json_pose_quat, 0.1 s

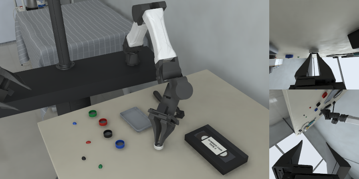R 333 -199 165, 76 63 -18, -37 64 67, 75. L 567 197 19, 45 -60 -66, 80 60 0, 15. Camera 1247 -135 727, -79 29 -55, 37 93 -4
{"right": {"position": [0.333, -0.199, 0.165], "rotation": [0.480, 0.024, 0.768, 0.422], "gripper": 0.075}, "left": {"position": [0.567, 0.197, 0.019], "rotation": [0.366, 0.409, 0.815, -0.184], "gripper": 0.015}}

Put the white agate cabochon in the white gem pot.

{"right": {"position": [0.333, -0.198, 0.165]}, "left": {"rotation": [0.365, 0.410, 0.815, -0.184]}}
